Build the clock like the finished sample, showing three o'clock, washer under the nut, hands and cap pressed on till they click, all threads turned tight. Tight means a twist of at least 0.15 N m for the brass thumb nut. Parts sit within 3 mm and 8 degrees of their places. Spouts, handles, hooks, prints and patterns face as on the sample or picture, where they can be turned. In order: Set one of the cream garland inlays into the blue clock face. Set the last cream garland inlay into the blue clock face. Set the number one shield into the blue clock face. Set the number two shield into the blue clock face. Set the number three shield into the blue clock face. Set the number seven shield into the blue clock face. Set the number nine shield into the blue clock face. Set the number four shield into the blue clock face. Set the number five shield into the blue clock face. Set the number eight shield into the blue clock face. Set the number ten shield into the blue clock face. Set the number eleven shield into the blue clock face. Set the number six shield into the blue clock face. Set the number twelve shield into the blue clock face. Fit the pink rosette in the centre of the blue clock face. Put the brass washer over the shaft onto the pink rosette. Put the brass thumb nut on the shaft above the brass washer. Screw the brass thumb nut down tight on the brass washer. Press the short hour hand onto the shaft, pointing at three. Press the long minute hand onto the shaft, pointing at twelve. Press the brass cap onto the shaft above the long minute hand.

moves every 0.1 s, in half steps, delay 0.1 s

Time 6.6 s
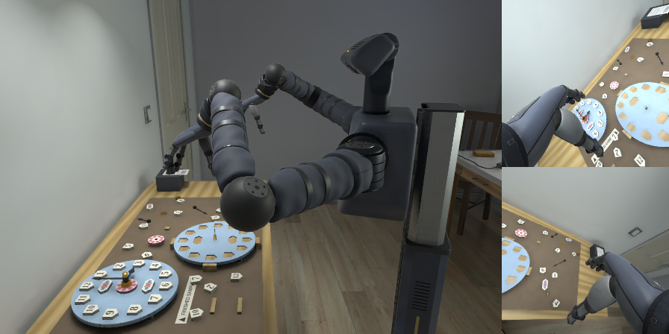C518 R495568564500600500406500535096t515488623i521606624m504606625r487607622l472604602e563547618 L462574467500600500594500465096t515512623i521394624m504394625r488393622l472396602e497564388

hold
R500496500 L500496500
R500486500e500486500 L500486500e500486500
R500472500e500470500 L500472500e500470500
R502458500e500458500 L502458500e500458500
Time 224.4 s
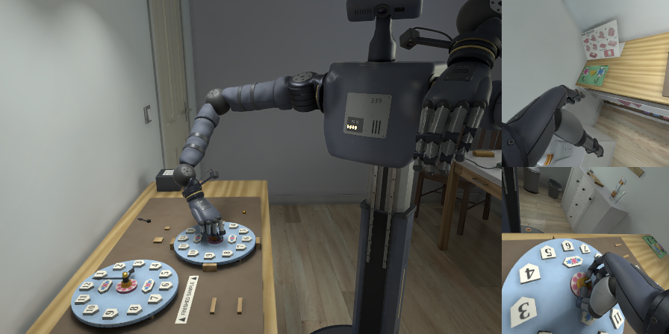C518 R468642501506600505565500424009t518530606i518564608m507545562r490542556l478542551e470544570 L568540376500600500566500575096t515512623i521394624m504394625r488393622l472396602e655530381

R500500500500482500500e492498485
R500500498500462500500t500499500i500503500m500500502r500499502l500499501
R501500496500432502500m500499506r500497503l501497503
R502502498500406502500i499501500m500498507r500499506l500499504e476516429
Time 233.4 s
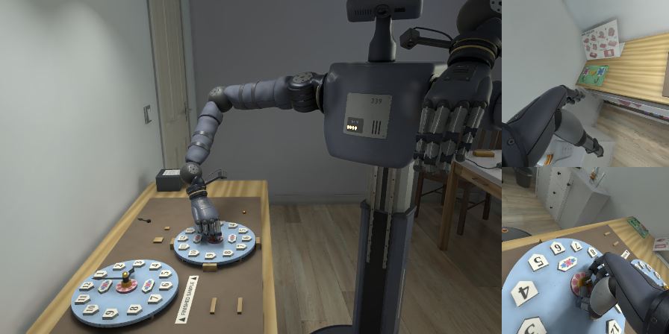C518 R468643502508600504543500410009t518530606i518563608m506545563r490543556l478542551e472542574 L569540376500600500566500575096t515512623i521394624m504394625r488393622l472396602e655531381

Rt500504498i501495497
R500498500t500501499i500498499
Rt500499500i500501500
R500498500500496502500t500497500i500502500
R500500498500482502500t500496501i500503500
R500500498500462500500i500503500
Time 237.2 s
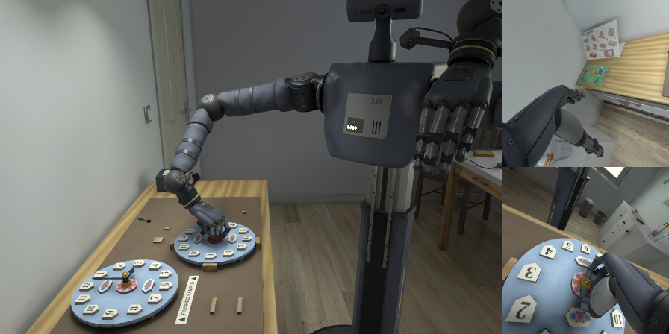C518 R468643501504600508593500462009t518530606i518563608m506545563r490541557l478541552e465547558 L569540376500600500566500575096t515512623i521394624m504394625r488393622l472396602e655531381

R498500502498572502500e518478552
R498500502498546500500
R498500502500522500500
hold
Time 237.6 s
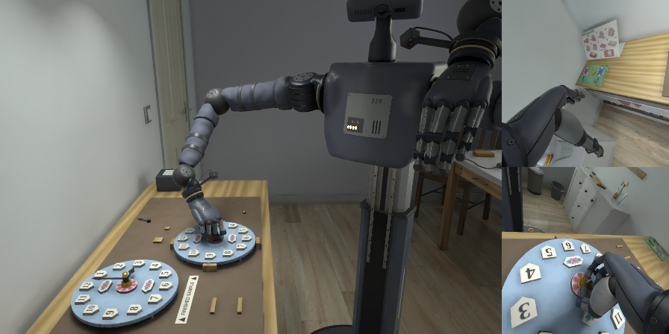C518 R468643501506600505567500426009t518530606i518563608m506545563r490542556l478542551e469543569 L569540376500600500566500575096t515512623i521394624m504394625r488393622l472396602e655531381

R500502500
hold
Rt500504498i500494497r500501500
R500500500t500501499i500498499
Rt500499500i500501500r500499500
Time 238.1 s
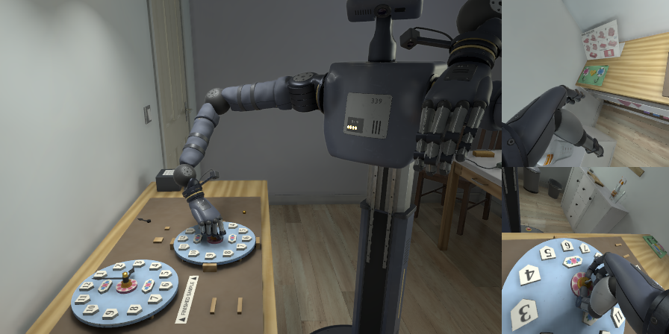C518 R468643502506600505565500424009t518530606i518563608m506545563r490542556l478542551e469543569 L569540376500600500566500575096t515512623i521394624m504394625r488393622l472396602e655531381

Rt500497500i501502500r500499500
R500498500500498500500t500496501i500503500
R500498500500482500500i500503500
R500500498500462500500t500499500
R502502498500432500500t499500499i499501500m500499505r500500503l500498504
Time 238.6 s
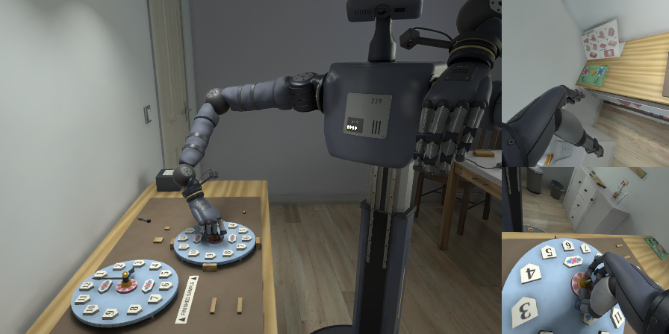C518 R468642502506600505569500428014t518526607i518567608m506545563r490542556l478542551e469543569 L569540376500600500566500575096t515512623i521394624m504394625r488393622l472396602e655531381

R504502499500406500500m500498507r500499503l500499503
R504500499500392500500m500499509r500499507l501498506
R504500499502388500500m500500506l500500503e480508417
R504500501502388500500m500501504l500500503
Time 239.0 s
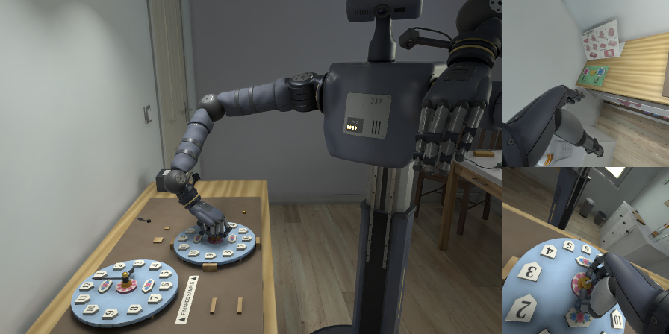C518 R468643502502600507598500482014t517526606i517568608m506543570r490541560l478540554e465548556 L568540376500600500566500575096t515512623i521394624m504394625r488393622l472396602e655531381

R502498502502388500500r500500502l500500502
R503500505500388500500r500500502e492498440
R504500503500388502500m500500501r500500502
R504500503500388502500l501500501
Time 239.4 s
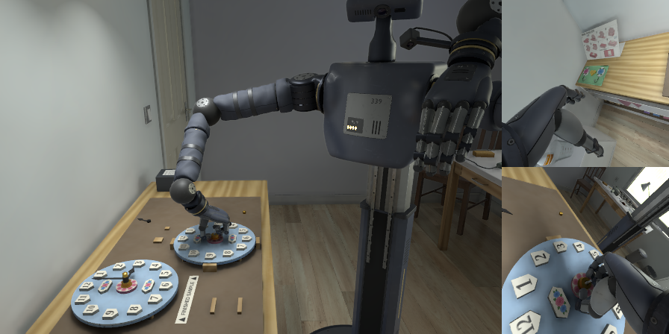C518 R468643502496600507585500552014t517526606i517568608m506544573r490541564l478540558e462548542 L568540376500600500566500575096t515512623i521394624m504394625r488393622l472396602e655531381

R501500504502388500500e497492469
R501500504502390500500l500499501
R501500504500398500500i501495499l500499501
R502500502500420500500
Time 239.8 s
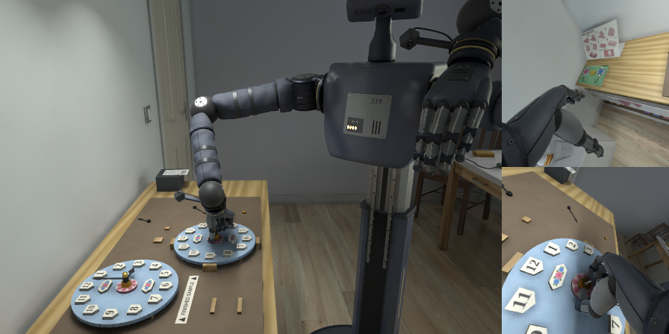C518 R468643502492600501508500600014t518526606i517568608m506544574r490541566l479540559e461546535 L568541376500600500566500575096t515512623i521394624m504394625r488393622l472396602e655531381

R502498502500448502500i501495500e498488498
R500500502500474502500i500495500
R500500500500492500500i500495500
Rt500501500i500499500
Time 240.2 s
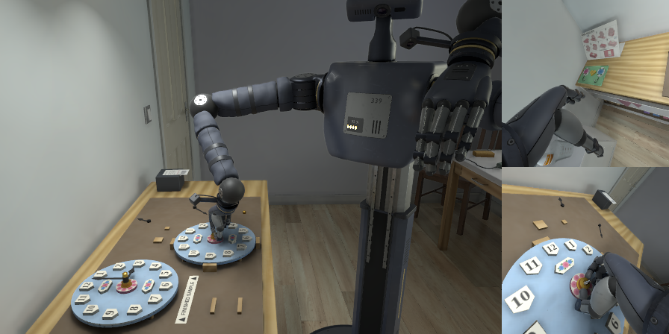C518 R468643503492600497466500594012t518526606i518562608m506544574r490541566l479539560e461544535 L568540376500600500566500575096t515512623i521394624m504394625r488393622l472396602e655530381

R500500500500504500500t500503499i501498498m500500499r500500499l500500499
R500500500500516500500t500506498i501496497m500500497r500500497l501500497
R500500500500534500500t500506498i501495497
R500500498500564500500m500500497r500500497l501501497
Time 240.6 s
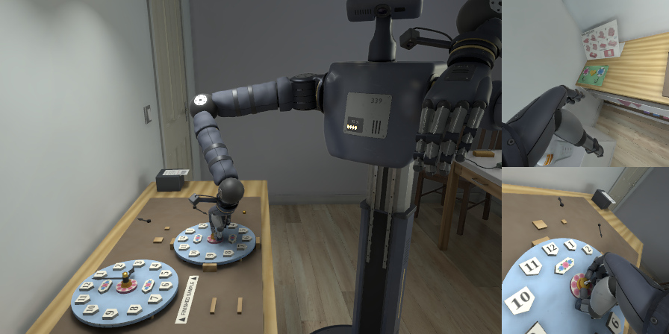C518 R468643503492600497470500595010t518528606i518561608m507544573r490541565l479539559e461544535 L568540376500600500566500575096t515512623i521394624m504394625r488393622l472396602e655531381

R500502498500590500500t501505498i501493497m500500497r500500497l501501497
R500502498500602500500m500500497
R498502500500606500500m500500497r500500497l500500498e501506516
R498502500500608500500m500500497r500500497l500500498
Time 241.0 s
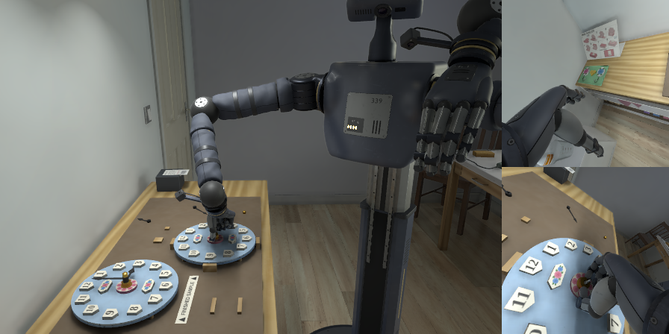C518 R469642502492600502528500596009t518529607i518562608m507544569r490541561l479540555e462547536 L569540375500600500566500575096t515512623i521394624m504394625r487393622l472396602e655531381

R498502500500608500500
R496502501498608498500t500504498m500500497r500501498l500501498
R496502501498608500500e508500560
R496502501500608500500
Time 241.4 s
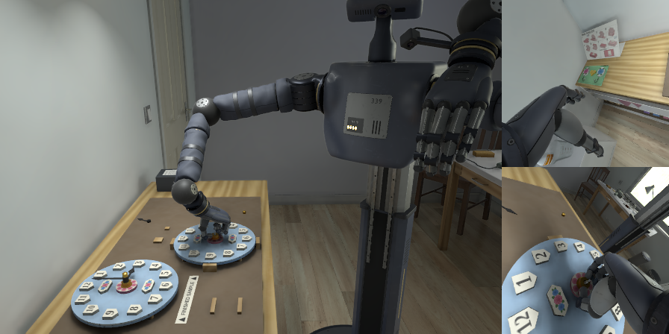C518 R468643501496600507588500547009t518529607i518562608m507544566r491541558l479540553e462548544 L568541375500600500566500575096t515512623i521394624m504394625r488393622l472396602e655531381

R496502501500608500500m500501498r499501499l500501499
R495502503500608500500e518486576
R497502504498608500500
R497502506498606500500r500501499
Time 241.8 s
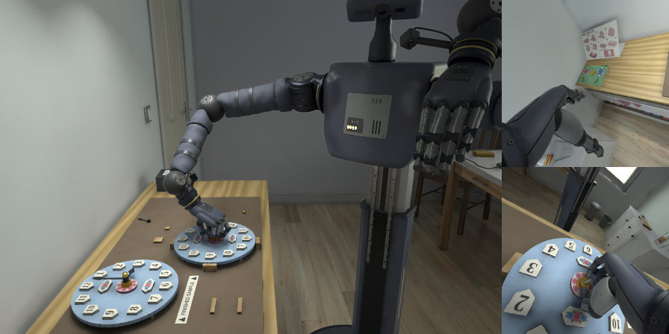C518 R468643501502600508595500470009t517529607i518563608m507545563r490542557l478541551e465547558 L568540376500600500566500575096t515512623i521394624m504394625r488393622l472396602e655531381

R497502506500600500500
R497502504500578500500
R499502504500550500500
R499502504500526500500
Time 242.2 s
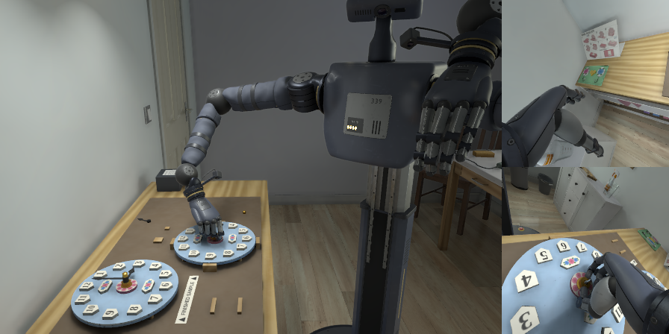C518 R467643501507600505554500416009t517530607i518563608m507545563r490543556l478542551e471543572 L569540376500600500566500575096t515512623i521394624m504394625r488393622l472396602e655531381

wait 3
R500500502t500503498i501494497
Rt500501499i500498499
Rt500499500i500501500
R500500502500496502500t500497500i500502500
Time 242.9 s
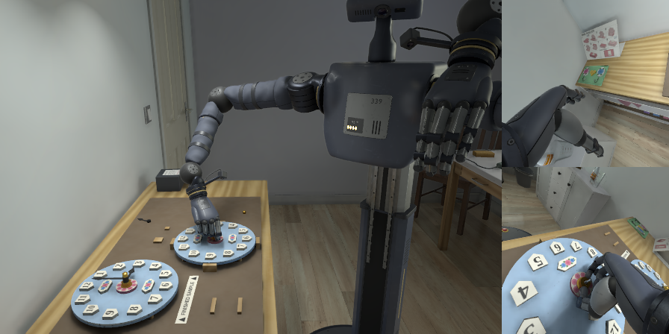C518 R467643501508600504544500410009t517530606i518563608m507545563r490543556l478542551e472542574 L568540376500600500566500575096t515512623i521394624m504394625r488393622l472396602e655531381

R502500500500482502500t500496501i500503500
R502500498500462500500t500496500e486504473
R502502498500432500500t500499500
R501502496500406500500i500502500m500499503r500499502l500499501
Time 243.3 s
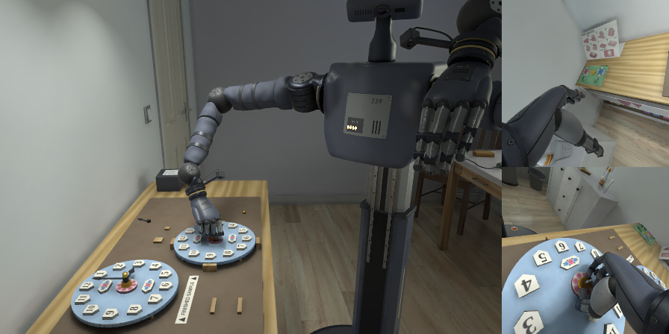C518 R468643502506600505556500417015t517526607i518566608m507545563r490543556l478542551e471543572 L569540376500600500566500575096t515512623i521394624m504394625r488393622l472396602e655531381

R502502498500394500500i500501500m500499506r500499504l501497503
R502500498500390500500l500498505e474516416
R504498499502388500500i500500499m500500506r500499506l500499503
R504498501502388500500m500500506l500500502
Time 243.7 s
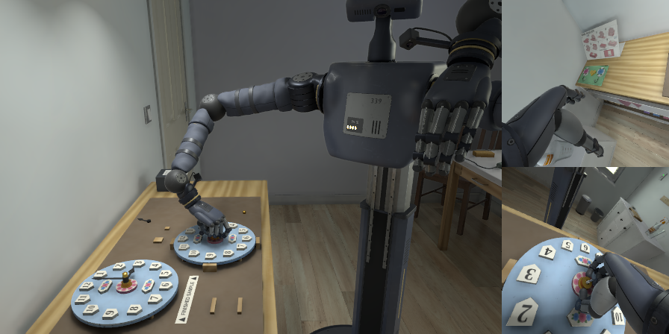C518 R468643502502600507595500467015t517526607i518568608m507544567r490542559l479539553e465547557 L568541376500600500566500575096t515512623i521394624m504394625r488393622l472396602e655531381

R504500503502388500500r500499505l501500502e488504429
R504500503502388500500r500500502
R504500503502388502500r500500502
R504500503500388500500l500500502e496492455
